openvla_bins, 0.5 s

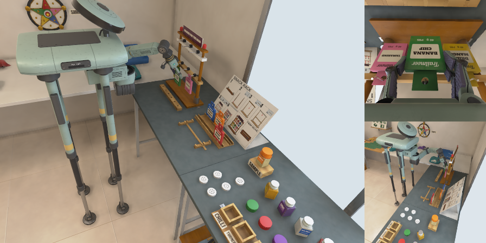R -28 -342 1707, 37 57 73, -44 -58 68, 79. Base. Camera 1772, 9 -78 -62

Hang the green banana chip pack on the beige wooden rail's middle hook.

141 130 137 128 128 128 159 128 128 128
